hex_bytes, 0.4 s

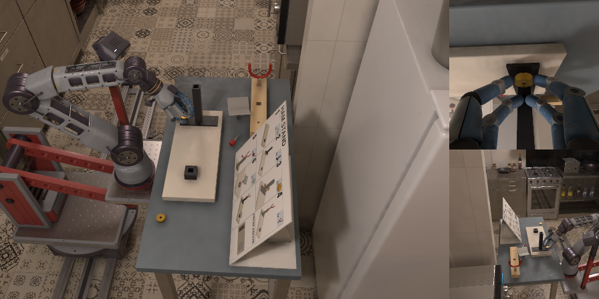R -155 1058 1068, 63 78 -4, 7 -1 100, 30, tips 18 -23 146, 18 22 146, -18 9 145, -18 -9 145. Base. Camera 1121, -1 76 65, 100 2 0

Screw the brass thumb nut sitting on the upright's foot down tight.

82D7F97DE800800800B6280281D80F8007E680B80087180680078F806800800800
